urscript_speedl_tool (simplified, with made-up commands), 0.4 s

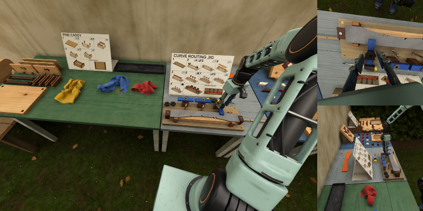R 401 605 476, 0 100 0, -96 0 -28, 46. Base. Camera 1529, 0 79 61, 100 0 0

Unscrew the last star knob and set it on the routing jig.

speedl(in_tool([0.000, 0.000, 0.022, 0.00, 0.00, 0.00]), a=5)
rq_move(169)
set_base([0.000, 0.000, 0.000])
